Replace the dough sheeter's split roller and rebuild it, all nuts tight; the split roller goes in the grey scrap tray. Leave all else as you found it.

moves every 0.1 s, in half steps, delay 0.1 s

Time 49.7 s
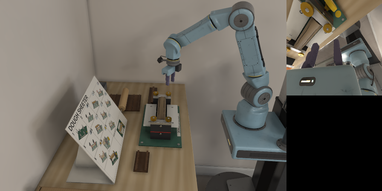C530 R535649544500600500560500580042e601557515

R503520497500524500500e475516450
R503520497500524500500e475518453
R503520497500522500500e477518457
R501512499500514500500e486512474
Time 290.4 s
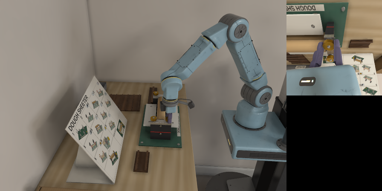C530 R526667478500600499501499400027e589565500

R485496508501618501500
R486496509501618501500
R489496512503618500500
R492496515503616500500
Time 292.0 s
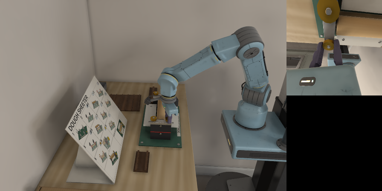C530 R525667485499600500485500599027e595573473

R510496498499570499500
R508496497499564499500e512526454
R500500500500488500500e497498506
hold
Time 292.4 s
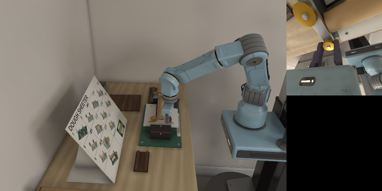C530 R527667485500600500527500596027e597577466

R497500500
hold
hold
R501500499500514500500
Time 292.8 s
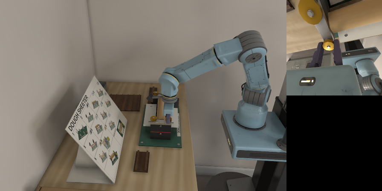C530 R526667485500600500514500599027e596575469

R504500498500532500500e506512476
R504500498500526500500
R501500499500512500500
hold
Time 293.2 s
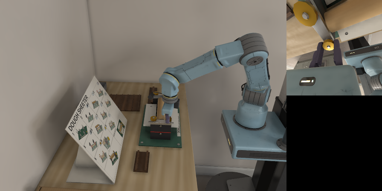C530 R527667485499600500527500596027e597576466

hold
R501500499500504500513
hold
hold
hold
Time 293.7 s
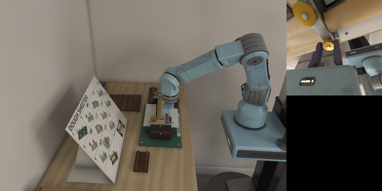C530 R527667485499600501528500596035e597576466

hold
hold
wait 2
R501464501
R507428504500500500510e533482503
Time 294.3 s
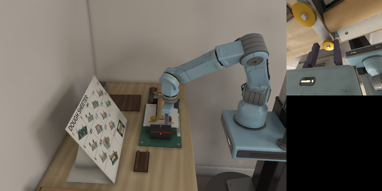C530 R527667485499600501529500596040e597576465

R536416503e559472500
R564432496499500499500e578474492
R580446495e584482479
R578462492e581484485
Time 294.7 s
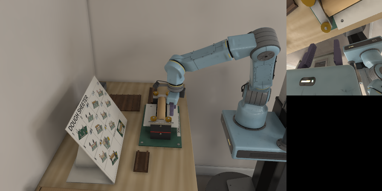C530 R534651485499600500529500596050e609571466

R545482495
R514496502
hold
hold
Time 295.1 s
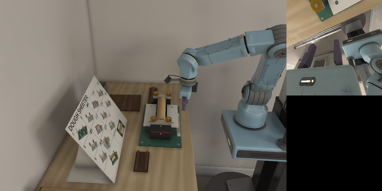C530 R544646485499600500529500596050e620568464

R500500500
hold
hold
hold
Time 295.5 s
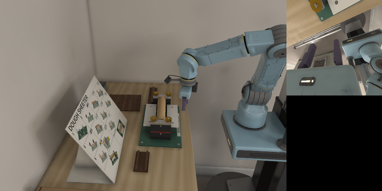C530 R545646485500600500529500596050e620569464

hold
hold
hold
hold
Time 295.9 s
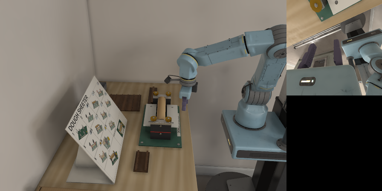C530 R545646485500600500529500596050e620569464

done
